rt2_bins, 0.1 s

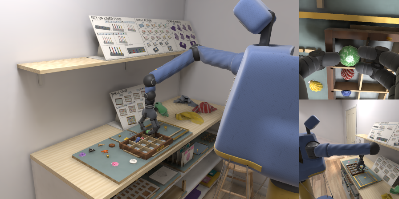R 706 -179 60, 0 0 -100, -99 11 0, 27, tips 0 -26 159, 15 23 160, -15 22 160. Base. Camera -80 1105 772, 50 -81 -30, -85 -53 3

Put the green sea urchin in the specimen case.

0 128 128 128 128 128 128 235 128 128 128 128 128 128 128 128 128 128 128 128
